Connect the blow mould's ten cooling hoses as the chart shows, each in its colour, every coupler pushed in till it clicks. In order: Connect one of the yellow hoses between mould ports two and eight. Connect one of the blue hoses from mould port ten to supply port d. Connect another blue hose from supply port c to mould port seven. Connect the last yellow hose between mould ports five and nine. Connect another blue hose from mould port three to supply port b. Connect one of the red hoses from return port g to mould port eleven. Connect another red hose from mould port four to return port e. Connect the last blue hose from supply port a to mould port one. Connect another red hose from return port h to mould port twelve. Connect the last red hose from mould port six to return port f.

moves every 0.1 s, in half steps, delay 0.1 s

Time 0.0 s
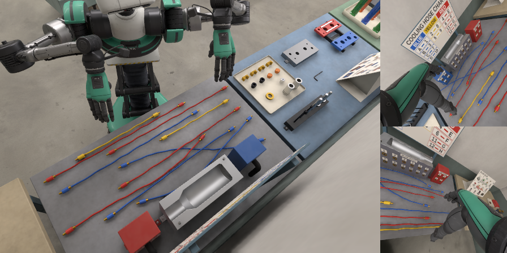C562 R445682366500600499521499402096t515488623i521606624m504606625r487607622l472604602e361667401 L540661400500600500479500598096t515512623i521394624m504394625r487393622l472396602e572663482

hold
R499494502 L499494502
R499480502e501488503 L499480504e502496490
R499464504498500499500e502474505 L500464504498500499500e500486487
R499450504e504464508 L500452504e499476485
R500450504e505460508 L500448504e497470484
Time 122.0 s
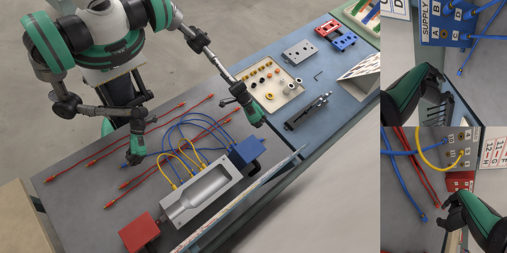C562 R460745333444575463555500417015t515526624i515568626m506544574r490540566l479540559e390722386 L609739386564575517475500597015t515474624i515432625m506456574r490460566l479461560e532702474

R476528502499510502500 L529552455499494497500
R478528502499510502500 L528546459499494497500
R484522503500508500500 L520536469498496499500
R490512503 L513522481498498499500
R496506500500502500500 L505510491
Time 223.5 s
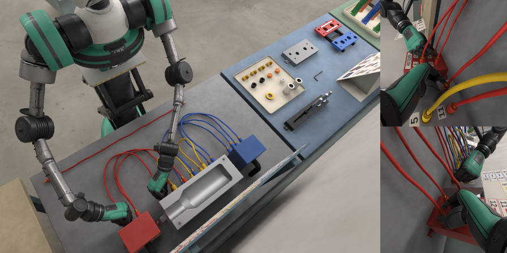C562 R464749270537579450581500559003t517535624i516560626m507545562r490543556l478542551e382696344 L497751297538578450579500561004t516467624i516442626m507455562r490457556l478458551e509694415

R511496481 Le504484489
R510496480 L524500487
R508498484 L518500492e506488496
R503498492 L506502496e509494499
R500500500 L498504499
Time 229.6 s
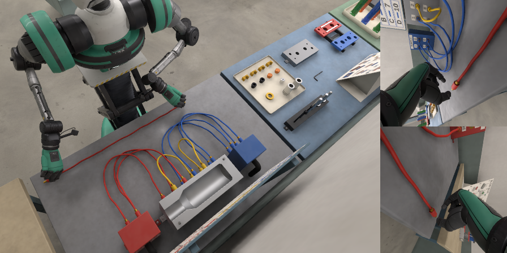C562 R376753316447575460560500420014t515526625i515568625m506544574r490540566l479539560e347700427 L514753419554574540440501580015t515474625i515432625m506457574r490460566l479461559e519707492

Re527514514 L500500500
Re555528529
Re573534533
R501498498e576532530
Re580530525
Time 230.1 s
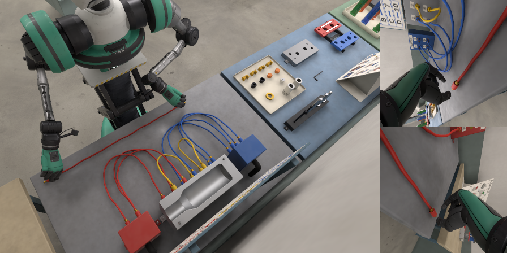C562 R376753316447575461560500420014t515526625i515568625m506544574r490540566l479539560e356704432 L514753419554574540440500580015t515474625i515432625m506457574r490460566l479461559e518707492

Re580526521
Re579522516
hold
R500498500497502501500e528506506
Re514502503
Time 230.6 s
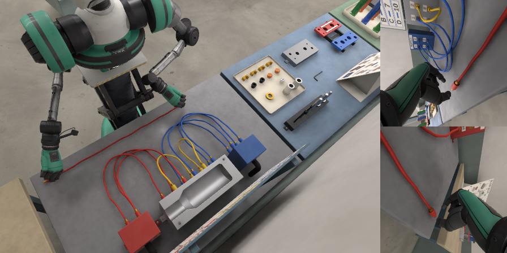C562 R376753316446575460560500420014t515526625i515568625m506544574r490540566l479539560e374710437 L514753419554574540440500580015t515474625i515432625m506457574r490460566l479461559e518707492

R500500500500500500500
hold
hold
R499508502 L498508499
R499516502e489498500 L496518500501502503500
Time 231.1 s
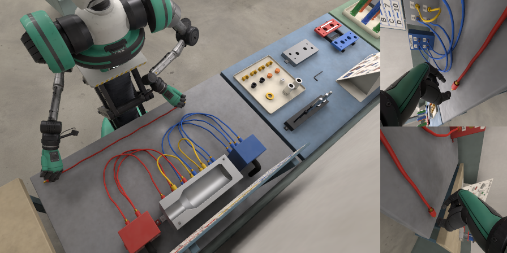C562 R376753316446574460560500420014t515526625i515568625m506544574r490540566l479539560e375710437 L514753419554574540440500580015t515474625i515432625m506457574r490460566l479461559e519707492

R499524502e482496498 L494524500
R497526501500498500500e482496498 L494524500
R497524501e484496496 L496522499500502500500
R500520500e486498497 L498520499
R500516500e487498495 L500516500
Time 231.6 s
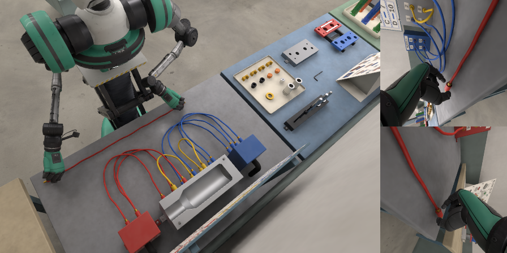C562 R376759317447574460560500420014t515526625i515568625m506544574r490540566l479539560e372709436 L513759419554574540441499581015t515474625i515432625m506457574r490460566l479461559e517708492

R500512500e489498496 L500514500
R500506500e491498497
Re496500499
Li500501500
Ri500499501
Rt501503500 Lt501497500i500503500
